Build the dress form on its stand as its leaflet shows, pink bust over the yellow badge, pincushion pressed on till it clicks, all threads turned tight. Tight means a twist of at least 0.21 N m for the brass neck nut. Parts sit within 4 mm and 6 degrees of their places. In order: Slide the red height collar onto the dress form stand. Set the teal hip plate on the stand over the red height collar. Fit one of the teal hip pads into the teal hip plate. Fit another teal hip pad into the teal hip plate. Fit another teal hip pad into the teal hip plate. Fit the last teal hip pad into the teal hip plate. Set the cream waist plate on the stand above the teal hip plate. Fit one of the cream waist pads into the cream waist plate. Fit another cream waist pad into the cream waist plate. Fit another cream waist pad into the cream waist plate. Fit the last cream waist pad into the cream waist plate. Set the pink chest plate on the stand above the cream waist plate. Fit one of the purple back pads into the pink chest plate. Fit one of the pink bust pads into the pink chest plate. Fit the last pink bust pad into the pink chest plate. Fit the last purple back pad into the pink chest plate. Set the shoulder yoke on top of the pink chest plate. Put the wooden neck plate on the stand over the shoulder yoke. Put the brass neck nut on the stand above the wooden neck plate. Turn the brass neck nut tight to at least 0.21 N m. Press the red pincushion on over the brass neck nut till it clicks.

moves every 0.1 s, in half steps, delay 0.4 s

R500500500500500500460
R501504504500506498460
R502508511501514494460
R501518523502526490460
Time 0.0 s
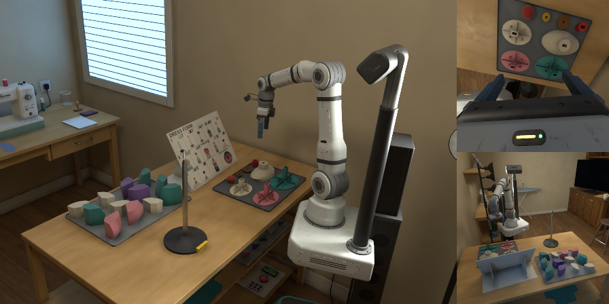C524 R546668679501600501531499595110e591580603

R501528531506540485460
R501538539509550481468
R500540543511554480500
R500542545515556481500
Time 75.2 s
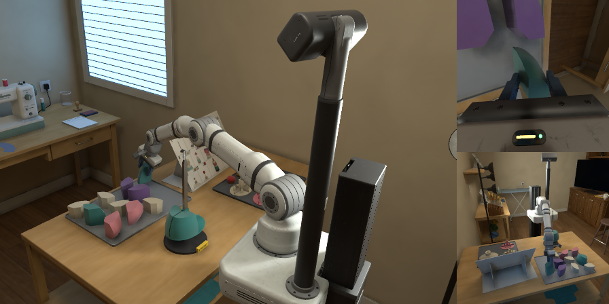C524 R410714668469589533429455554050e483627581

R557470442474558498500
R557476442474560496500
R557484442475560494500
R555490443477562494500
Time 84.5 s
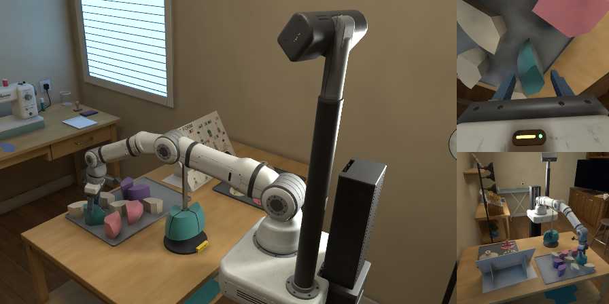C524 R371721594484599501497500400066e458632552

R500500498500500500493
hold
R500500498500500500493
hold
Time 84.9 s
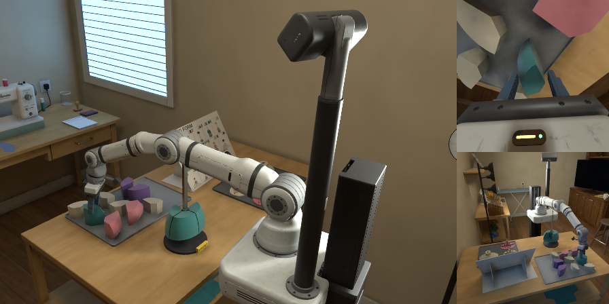C524 R371721594484599501497500400052e458632552

hold
hold
hold
hold
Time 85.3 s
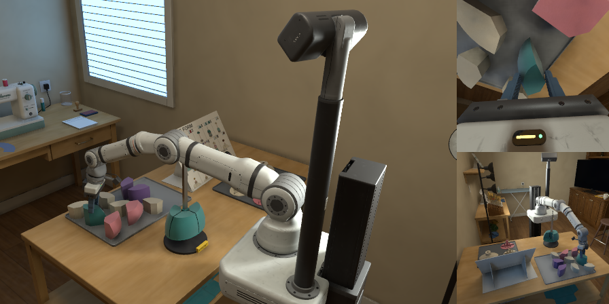C524 R371721594484599501496500400045e458632552

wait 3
R502488500
R502468500
R512440503500498500500
R534418504500490498500
R562408509500482498500
R592410510500476498500
R613422509499474498500
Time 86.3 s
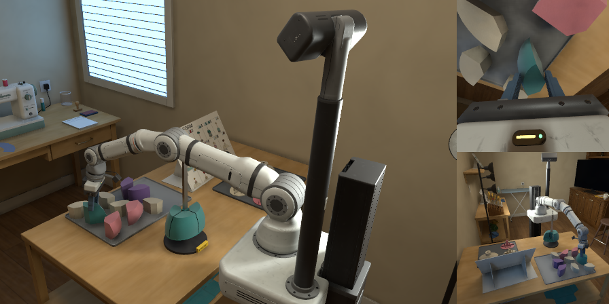C524 R372715594484599501497500400045e459627552

R626434507499474498500
R632448505499474498500
R637462504498474500500
R640474500498474500500
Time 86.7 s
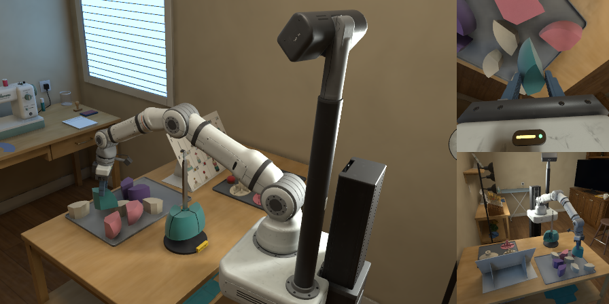C524 R385700596484599499510501400045e465608552

R642486499499474498500
R643494497500474498500
R642500493500476500500
R641504484500476500500
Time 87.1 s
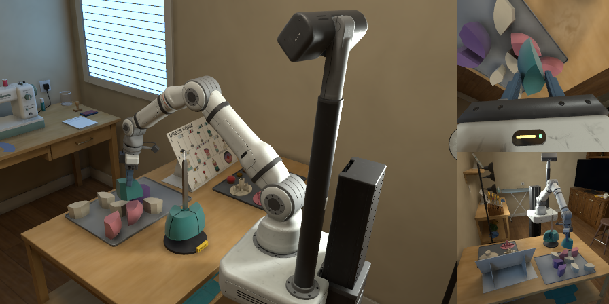C524 R412690597485599495527500404045e481586551

R641506476500478500500
R628512465500480500500
R604524451500484500500
R572532447500488498500
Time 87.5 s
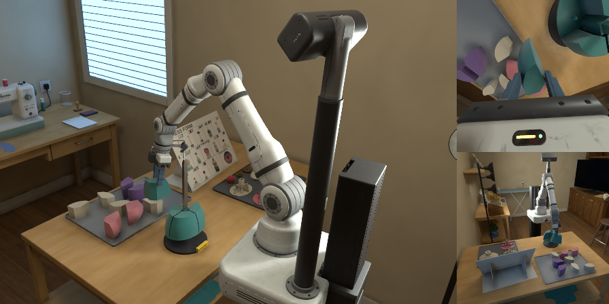C524 R440689595486599493544500410045e497572550

R539532456
R515524471
R505512487
hold
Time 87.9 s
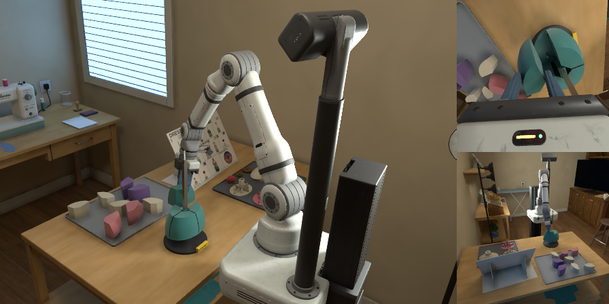C524 R464693587486599492555501416045e509564547

hold
hold
R499504494498498500500
R499510487
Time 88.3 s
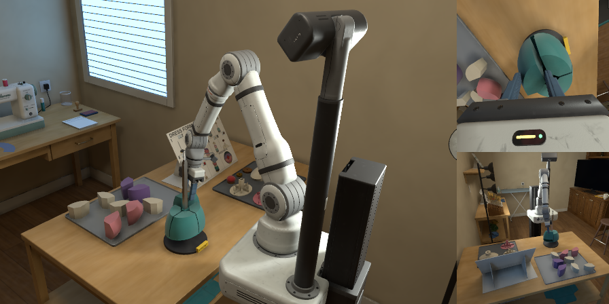C524 R468697582487599491556500417045e510563546

R499518487
R499520494
R500520498
R502518500
hold
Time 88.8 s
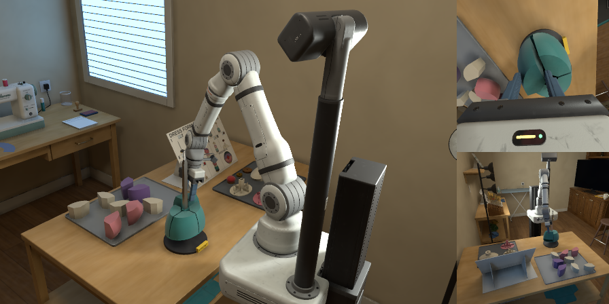C524 R468698581487599490557499418045e509564547

R500504500
hold
hold
R500502500500500500510
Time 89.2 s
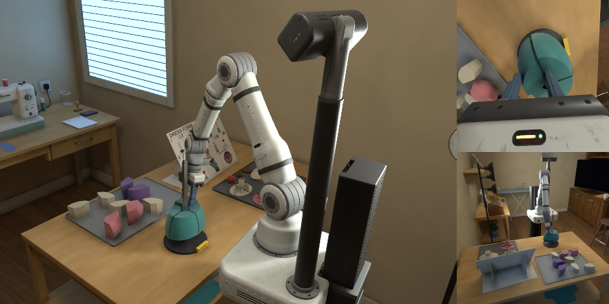C524 R467702580487599490557499418045e507566548

R500502500500500500509
hold
hold
hold
hold
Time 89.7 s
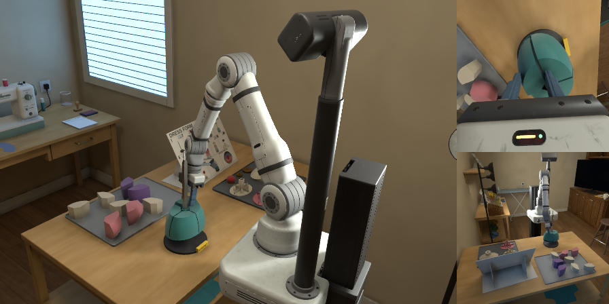C524 R468702580487599490557499418045e507566549

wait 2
R502480500
R507462506
R520452519501498494500
R535464533505496489500
R552494556509494478500
R571524574513494470500
